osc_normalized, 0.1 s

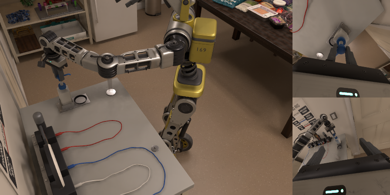R 375 -104 405, 65 70 -30, 69 -71 -16, 110. L 585 316 194, 0 -1 -100, 92 -38 0, 26. Base. Camera -39 1227 1016, 15 -71 -68, -98 -21 0

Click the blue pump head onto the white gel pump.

[0.000, 0.000, 0.000, 0.000, 0.000, 0.000, -1.00, 0.001, -0.002, -0.024, 0.000, 0.000, 0.000, 1.00, 0.000, 0.000, 0.000]
